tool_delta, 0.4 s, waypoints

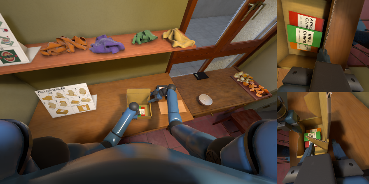R 103 756 439, -73 68 -2, -3 0 100, 60. L -33 848 292, 0 100 0, 2 0 -100, 2. Base. Head 0 56. Camera 913, 0 83 56, 100 0 0

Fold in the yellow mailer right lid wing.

R502504503501500501460 L499500511500500500498 B500500500 E501500
